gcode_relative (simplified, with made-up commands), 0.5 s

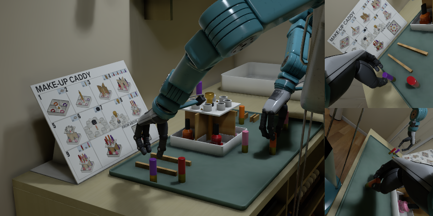R 239 -4 72, 0 0 -100, 34 94 0, 14, tips 15 31 124, 24 60 125, 6 62 125. L 448 347 100, 0 0 -100, -98 18 0, 32, tips 15 -23 124, 24 -70 126, 6 -71 126. Base. Camera -208 1301 562, 52 -80 -28, -84 -54 -2

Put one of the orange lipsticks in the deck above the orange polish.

T1 G91 G1 X14.5 Y1.5 Z42.2 A0.0 B0.0 C-1.5 S0.0
T1 M100 (index) -0.6 -1.0 0.5
T2 G91 G1 X0.0 Y0.0 Z0.0 A0.0 B0.0 C0.0 S32.4
